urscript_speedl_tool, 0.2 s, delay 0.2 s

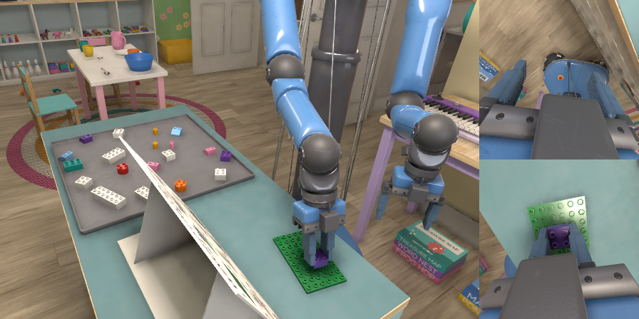R 187 547 509, 10 97 -24, -94 1 -35, 30. L 403 529 616, 0 100 0, -96 0 29, 94. Base. Camera 1394, 2 53 85, 100 -4 0

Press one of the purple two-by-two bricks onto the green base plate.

speedl(in_tool([-0.007, -0.001, 0.027, 0.00, 0.00, 0.00]), a=5) # right
rq_move(255) # right
speedl(in_tool([0.000, 0.000, 0.000, 0.00, 0.00, 0.00]), a=5) # left
rq_move(0) # left
set_base([0.000, 0.000, 0.00])
